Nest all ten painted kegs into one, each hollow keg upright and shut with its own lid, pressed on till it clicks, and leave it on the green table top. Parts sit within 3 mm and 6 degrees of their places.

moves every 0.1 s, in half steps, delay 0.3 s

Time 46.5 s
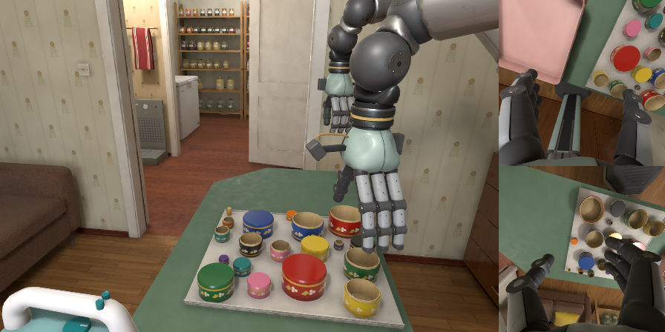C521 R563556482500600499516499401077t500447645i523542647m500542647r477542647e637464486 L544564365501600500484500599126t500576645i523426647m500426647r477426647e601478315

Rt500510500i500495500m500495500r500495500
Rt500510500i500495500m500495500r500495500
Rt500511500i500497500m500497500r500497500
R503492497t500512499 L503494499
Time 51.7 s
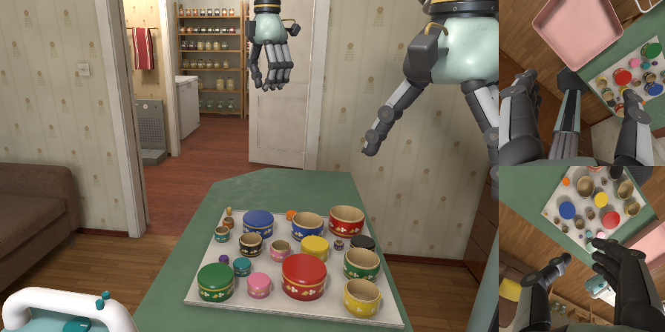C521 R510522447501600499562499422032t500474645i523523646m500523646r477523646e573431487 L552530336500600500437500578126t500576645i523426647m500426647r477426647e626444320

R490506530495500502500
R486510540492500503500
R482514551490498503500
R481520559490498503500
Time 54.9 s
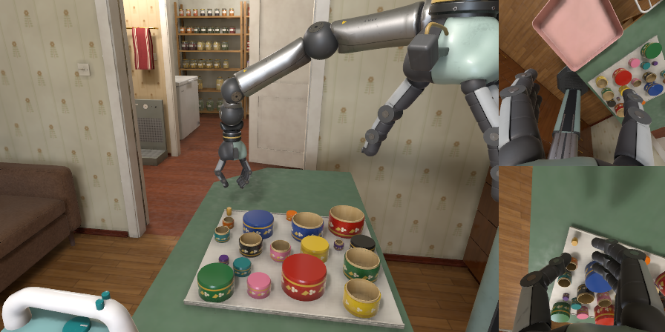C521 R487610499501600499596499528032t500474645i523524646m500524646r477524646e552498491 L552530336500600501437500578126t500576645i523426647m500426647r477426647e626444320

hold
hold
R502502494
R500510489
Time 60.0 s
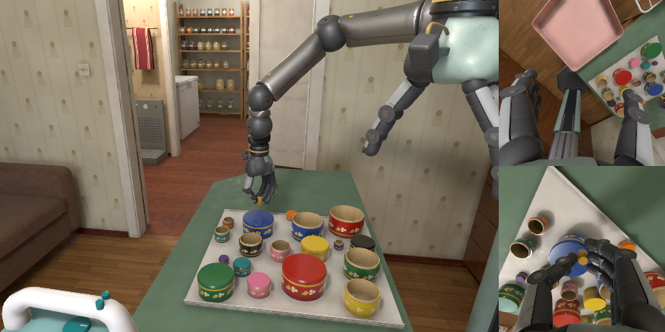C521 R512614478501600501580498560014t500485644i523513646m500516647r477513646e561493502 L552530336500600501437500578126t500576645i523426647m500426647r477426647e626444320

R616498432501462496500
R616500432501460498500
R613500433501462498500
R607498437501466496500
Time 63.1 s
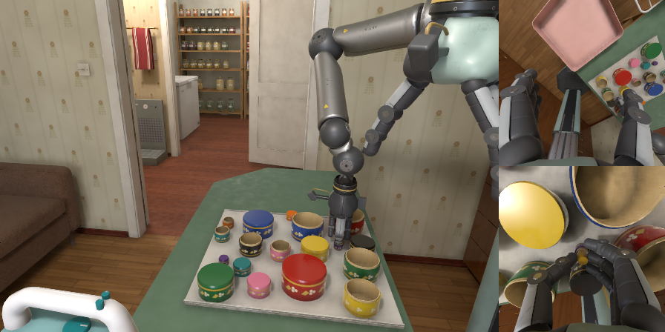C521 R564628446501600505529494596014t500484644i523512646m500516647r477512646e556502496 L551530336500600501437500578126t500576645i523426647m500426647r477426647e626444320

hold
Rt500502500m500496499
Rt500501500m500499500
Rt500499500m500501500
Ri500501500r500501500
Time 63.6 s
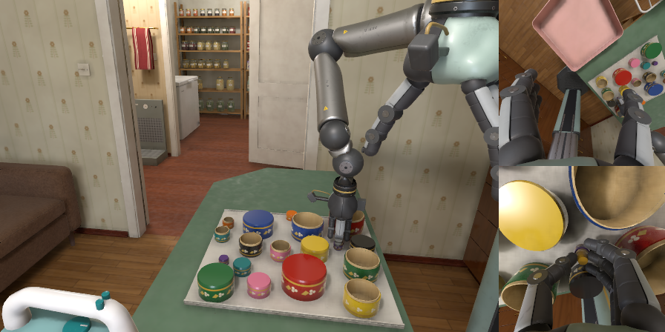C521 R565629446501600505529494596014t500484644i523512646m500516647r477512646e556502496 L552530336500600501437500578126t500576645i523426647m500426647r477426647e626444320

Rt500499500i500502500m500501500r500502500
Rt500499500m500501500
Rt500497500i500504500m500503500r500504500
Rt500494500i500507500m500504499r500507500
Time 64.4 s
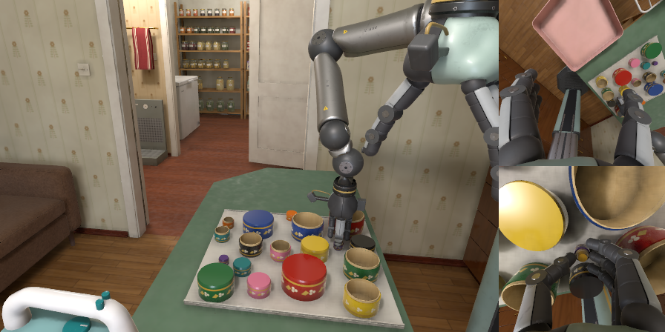C521 R564629446501600505529494596021t500481645i523516646m500520647r477516646e556502496 L552530336500600501437500578126t500576645i523426647m500426647r477426647e626444320

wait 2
R503484499t500496500i500504500m500504500r500504500
R501468498t500493500i500507500m500507500r500508500
R491446496500502500500t500493500i500507500m500507500
R473434493500506500500
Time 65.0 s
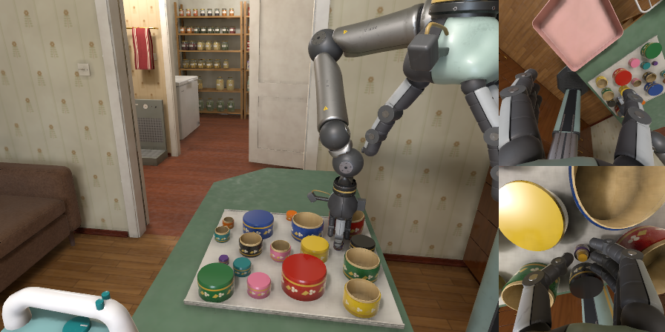C521 R564629446501600505529494596025t500478645i523521646m500521646r477521646e556502496 L552530336500600501437500578126t500576645i523426647m500426647r477426647e626444320

R436450487500514500500
R403476478500520500500
R381492474498522499500
R373498473497522501500
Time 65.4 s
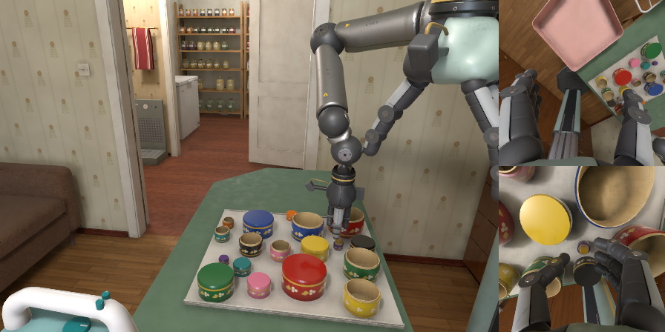C521 R561619446501600505531495595038t500471645i523527646m500528646r477528646e558497499 L552530336500600501437500578126t500576645i523426647m500426647r477426647e626444320

R373498473497524503500
R379496473499524502500
R379496473499524502500e463516438
R377498472499524504500e459514425
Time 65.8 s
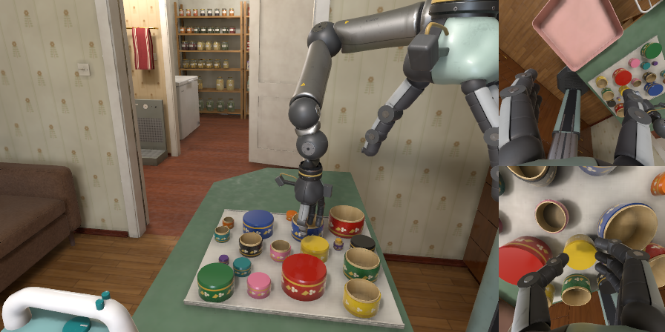C521 R537616441502600503545496589040t500470645i523528646m500528646r477528646e554498494 L551530336500600501437500578126t500576645i523426647m500426647r477426647e626444320

R374496471499524504500
R379498473499522504500
R397508478499520504500
R420516485499516504500
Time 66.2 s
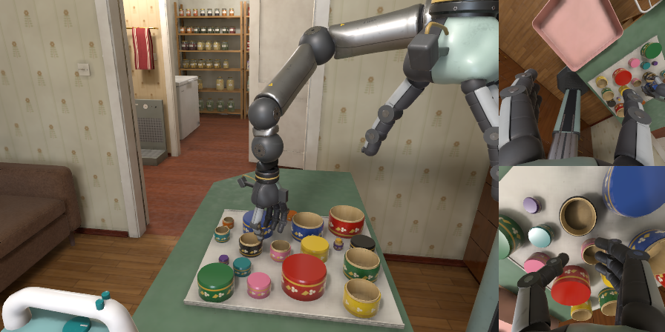C521 R509616435502600502561497579040t500470645i523528646m500528646r477528646e547502482 L552530336500600500438500578126t500576645i523426647m500426647r477426647e626444320

R455528493
R486536499501504503500
R500528500
R502514501
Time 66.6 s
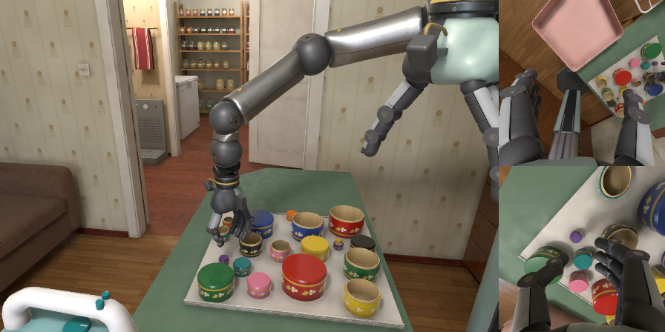C521 R488618430501600500571499570040t500470645i523528646m500528646r477528646e540507463 L551530336500600500438500578126t500576645i523426647m500426647r477426647e626444320

hold
hold
R504498500
hold
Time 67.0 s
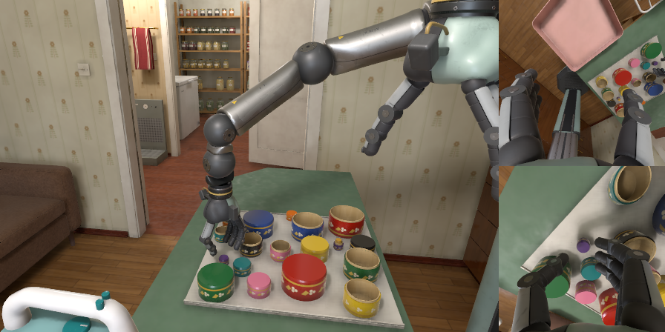C521 R483624429500600500573499568040t500470645i523528646m500528646r477528646e540511457 L552530336500600501437500578126t500576645i523426647m500426647r477426647e626444320

hold
hold
R504496500
R506494500
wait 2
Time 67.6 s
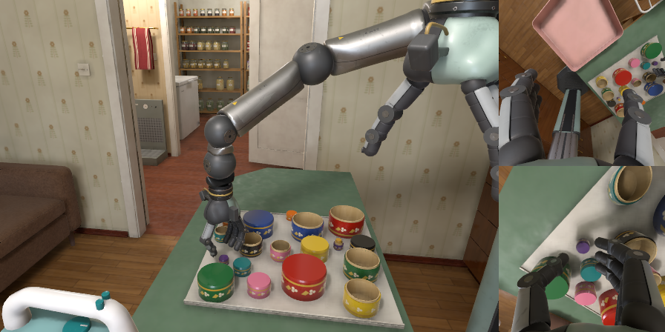C521 R484625429500600500573500568040t500470645i523528646m500528646r477528646e540511457 L552530336500600501437500578126t500576645i523426647m500426647r477426647e626444320

hold
R504504501
R506514502
R506528502
R504538500t500502500i500499500m500499500r500499500
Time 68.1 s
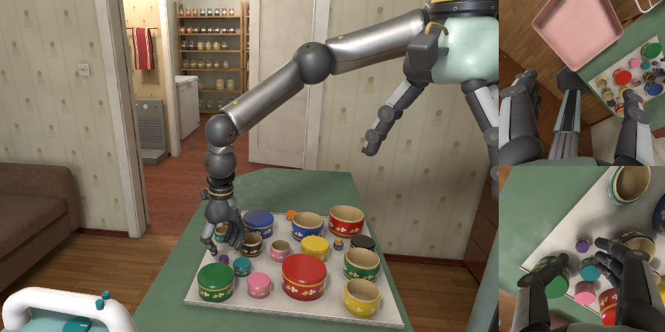C521 R484624429500600500573500568040t500470645i523528646m500528646r477528646e540511458 L552530336500600501437500578126t500576645i523426647m500426647r477426647e626444320

R504532500t500501500m500499500r500499500
R504518500t500505499i500498500m500498500r500498500
Rt500502500i500498500m500498500r500498500
R504500500t500503500i500499500m500499500r500499500
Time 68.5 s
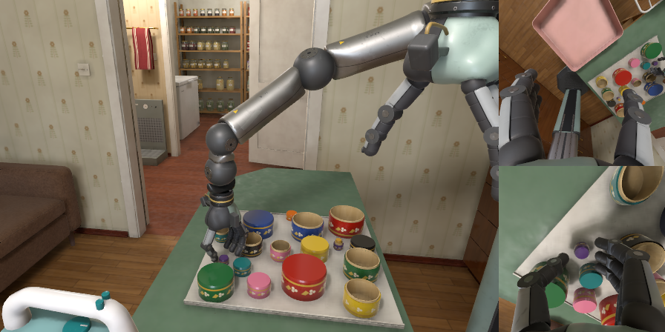C521 R484631430500600500573499568040t500470645i523528646m500528646r477528646e541515454 L552530336500600500437500578126t500576645i523426647m500426647r477426647e626444320

Rt500500501
R504496500t500502500i500499500m500499500r500499500
Rt500505499i500497500m500497500r500497500
Rt500503500
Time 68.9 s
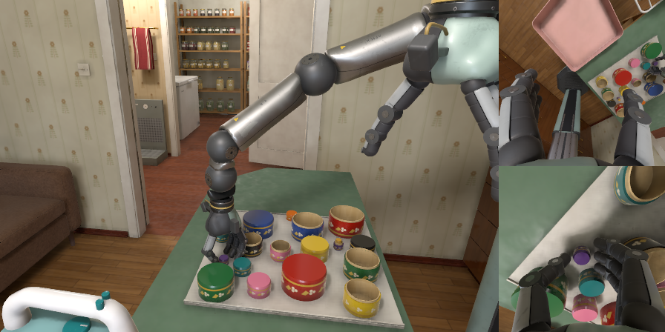C521 R484634430500600500573500568035t500473645i523526646m500526646r477527646e541517452 L551530336500600501438500578126t500576645i523426647m500426647r477426647e626444320

Rt500505500i500495500m500495500r500495500
Rt500504500i500496500r500496500
Rt500504500i500496500m500496500r500496500
Rt500505500i500496500m500496500r500496500
Rt500499500i500496500m500501500r500496500
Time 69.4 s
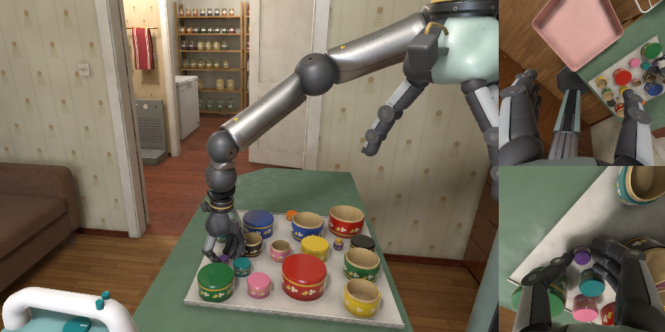C521 R484634429500600500573500568029t500477645i523523646m500523646r477523646e541517452 L551530336500600501437500578126t500576645i523426647m500426647r477426647e626444320

Ri500496500m500501500r500496500
Rt500503499i500501500m500498499r500501500
Rt500507498i500500499m500495499r500500499
hold
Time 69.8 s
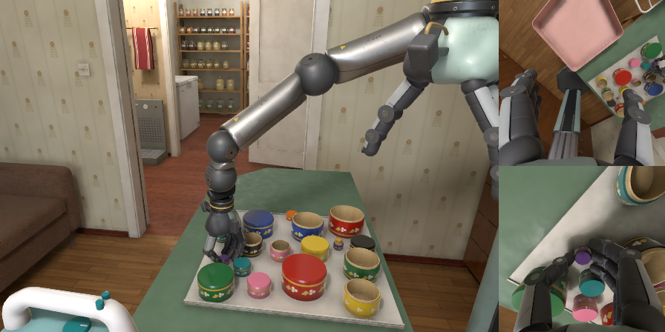C521 R484633429500600500573500568024t500480645i523518646m500522647r477519646e541517452 L552530336500600501437500578126t500576645i523426647m500426647r477426647e626444320

Ri500499500r500499500
Rt500504499
Rm500494498
hold
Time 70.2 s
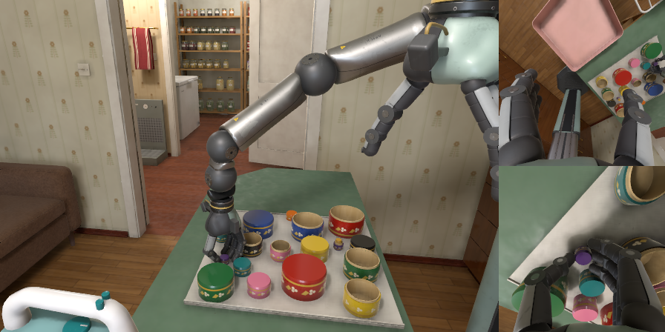C521 R484633429500600500573500568023t500481644i523517646m500522647r477518646e541517452 L551530336500600501437500578126t500576645i523426647m500426647r477426647e626444320

hold
R504484500
R506468500
R516440502500498500500
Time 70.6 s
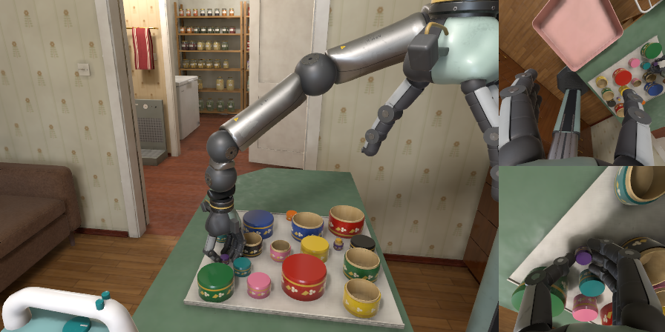C521 R484633429500600500573500568023t500482644i523517646m500522647r477517646e541517452 L551530336500600501437500578126t500576645i523426647m500426647r477426647e626444320

R536422508500494500500
R568428514501488498500e515458592
R600452520501482498500
R618474523501478498500
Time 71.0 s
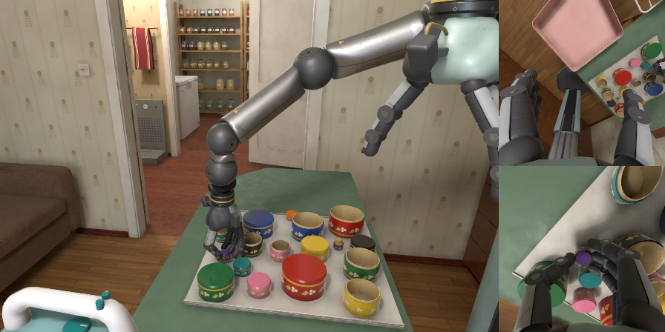C521 R485627429500600501573500569023t500482644i523517646m500522647r477517646e541512458 L551530336500600501437500578126t500576645i523426647m500426647r477426647e626444320

R622490523501478496500
R628500523501476496500
R628500523501476496500
R626498525501478496500
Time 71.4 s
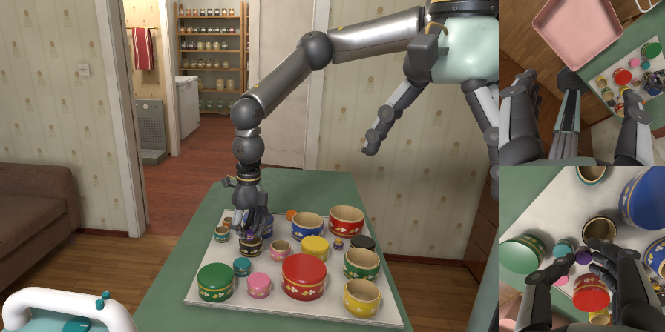C521 R500616433500600501566499575023t500482644i523517646m500522647r477517646e546504480 L552530337500600501438500578126t500576645i523426647m500426647r477426647e626444320

R630498526503478497500
R628498525503476499500
R626500525501476498500
R611500523501480498500
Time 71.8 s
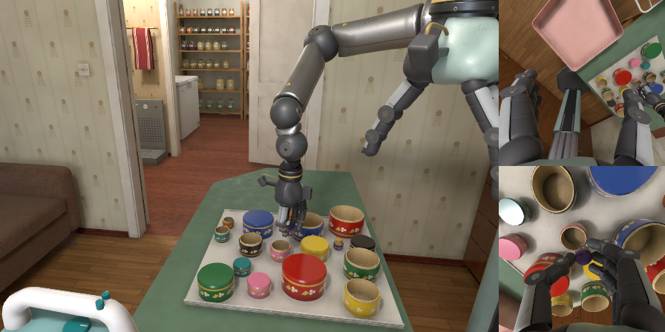C521 R527616438501600502551497586023t500482644i523517646m500522647r477517646e553500493 L552530336500600501437500578126t500576645i523426647m500426647r477426647e626444320

R594498518501484498500
R562502512501488498500
R528510505
R511522500501498498500
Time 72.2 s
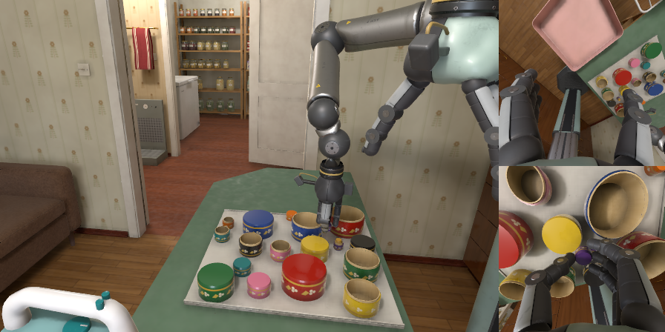C521 R557616444502600504534495594023t500482644i523517646m500522647r477517646e559497500 L552530336500600501437500578126t500576645i523426647m500426647r477426647e626444320

R504530500
R502524501
R502512501
R503504499
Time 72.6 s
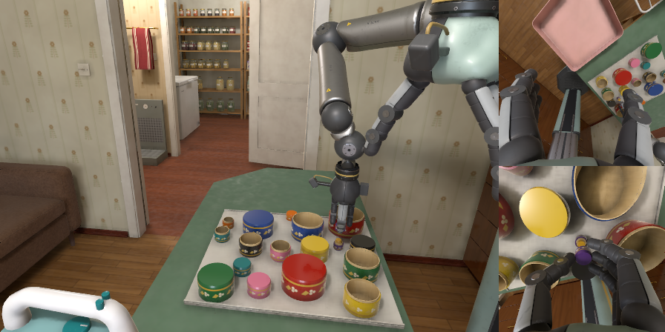C521 R565619446502600505529494596023t500482644i523517646m500522647r477517646e559498500 L552530336500600501437500578126t500576645i523426647m500426647r477426647e626444320

hold
hold
hold
hold
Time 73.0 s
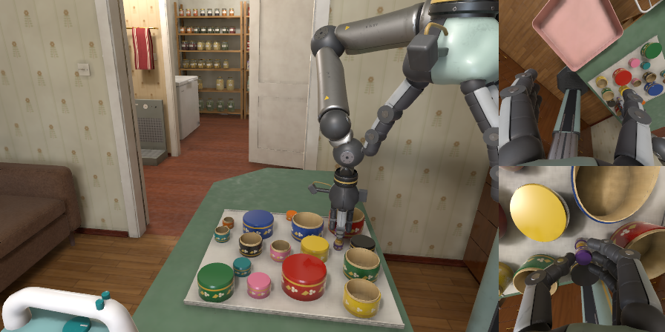C521 R565622446503600505529494596023t500482644i523517646m500522647r477517646e559500499 L551530336500600501438500578126t500576645i523426647m500426647r477426647e626444320

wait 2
R500500500
hold
R503498499
hold
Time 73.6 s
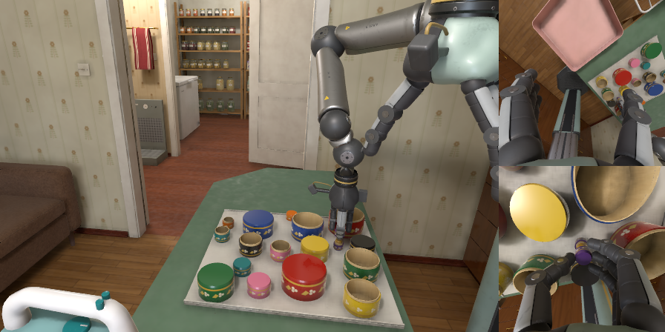C521 R565623446503600505529494596023t500482644i523517646m500522647r477517646e559500499 L552530336500600501437500578126t500576645i523426647m500426647r477426647e626444320

hold
R503502499499500502500
R504508500499500504500
R504514500
R503518499497500501500
R502518501
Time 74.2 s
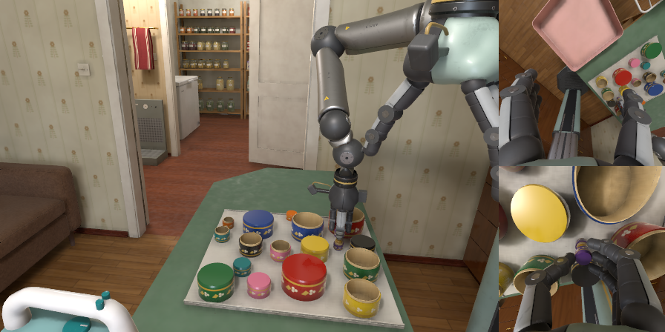C521 R565623446503600505529495596023t500482644i523517646m500522647r477517646e558500499 L552530336500600501437500578126t500576645i523426647m500426647r477426647e626444320

R504516501
R503512499
R502510501
hold
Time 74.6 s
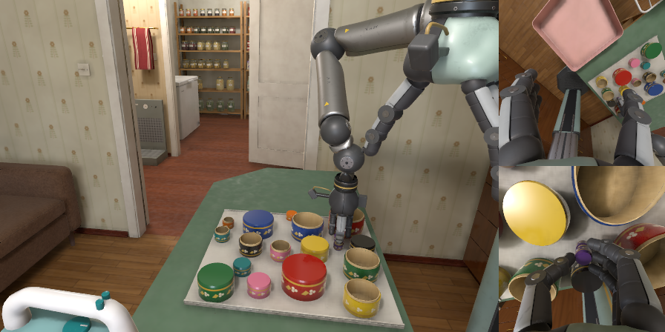C521 R565627446502600504529496596023t500482644i523517646m500522647r477517646e558502498 L552530336500600501437500578126t500576645i523426647m500426647r477426647e626444320

R503500499
hold
hold
Rt500503499m500495499
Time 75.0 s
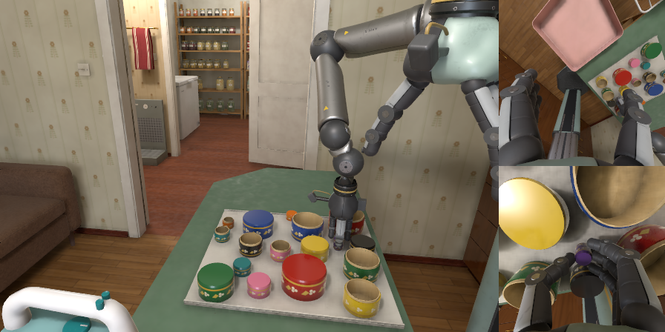C521 R565629446502600503529496596023t500482644i523517646m500522646r477517646e558503497 L552530336500600501437500578126t500576645i523426647m500426647r477426647e626444320

Rt500501500m500498500
Rt500499500m500501500
Ri500501500r500501500
Rt500499500i500502500m500501500r500502500
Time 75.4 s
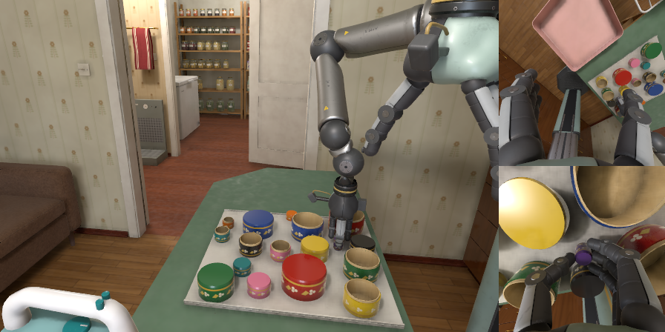C521 R565629446501600503529496596023t500482644i523517646m500522646r477517646e558503497 L552530336500600501437500578126t500576645i523426647m500426647r477426647e626444320

Rt500498500m500501500
Rt500496500i500504500m500503500r500504500
Rt500494500i500506500m500505500r500506500
Rt500494500i500506500m500504500r500506500
Rm500501500
R502496501m500499500
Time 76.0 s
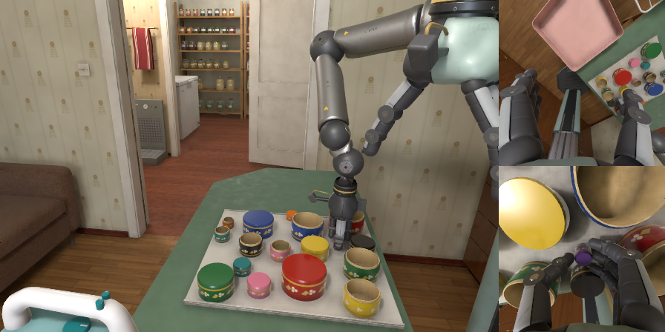C521 R565629446501600503529496596028t500479645i523519646m500525647r477519646e558503497 L552530336500600501437500578126t500576645i523426647m500426647r477426647e626444320

R502488501m500498500
R502476501t500501500i500499500r500499500
R504470501497500503500t500501500i500501500r500501500
R504470506494500504500t500504499i500499500m500498499r500499500
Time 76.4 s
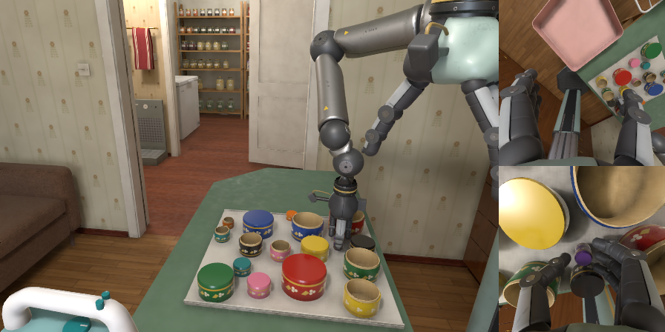C521 R565629446501600503529496596036t500474645i523525646m500527647r477525646e558503497 L552530336500600501437500578126t500576645i523426647m500426647r477426647e626444320

R504480506495500502500t500501500m500499500
Rt500501500i500500501r500500501
Rt500504499i500498500m500498500r500498500
Rt500501500i500498500r500498500
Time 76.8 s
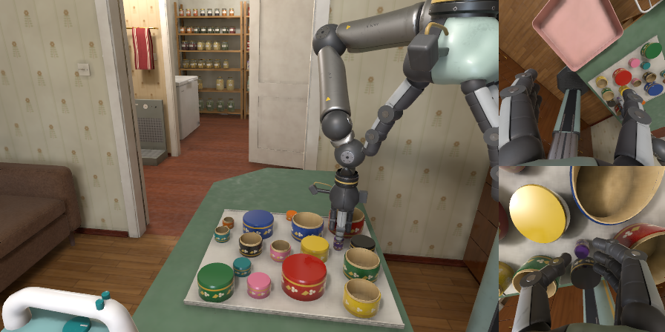C521 R565624446500600501529499596034t500474645i523525646m500526647r477525646e560499501 L551530336500600501437500578126t500576645i523426647m500426647r477426647e626444320

Rt500504500i500494500m500494500r500494500
R503498499t500507501i500492500m500492500r500492500
Rt500509501i500490500m500489500r500490500
Rt500502500i500499500m500499500r500499500
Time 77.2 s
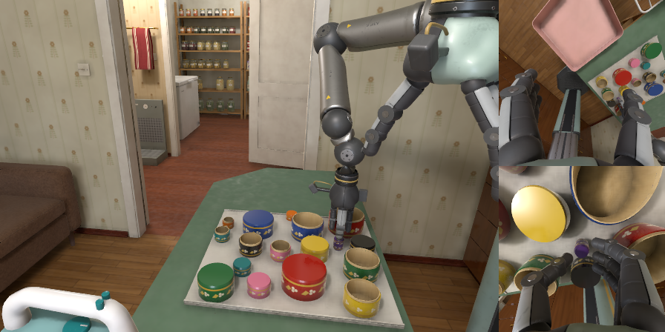C521 R565623447500600500529500596030t500477644i523523646m500524646r477524646e561498502 L551530336500600501437500578126t500576645i523426647m500426647r477426647e626444320

Rt500505498i500497499m500497499r500497499
Rt500502500i500498500m500498500r500498500
Rt500501500i500499500m500499500r500499500
Rt500503500i500499500m500499500r500499500
Rt500500501i500499500r500499500
